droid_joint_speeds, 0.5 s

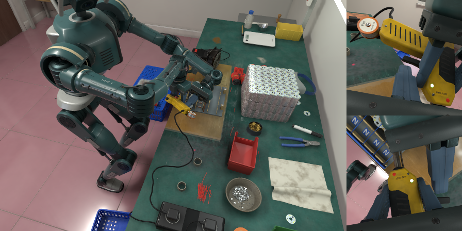R joints 89 19 -97 99 86 -80 24, 426 -15 105, 3 3 -100, 83 -56 1, 46. L joints 62 9 -71 43 136 -89 -101, 472 -49 104, -54 -80 -25, -83 56 0, 0. Torso joints 339. Base. Camera 550 -822 868, -12 67 -73, 98 19 1

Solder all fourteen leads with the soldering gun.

[-0.03, 0.00, -0.01, -0.03, -0.02, 0.02, -0.02, 0.67, -0.01, -0.05, 0.00, -0.09, -0.01, -0.03, -0.05, 0.96, 0.000, 0.000, 0.000, 0.000]
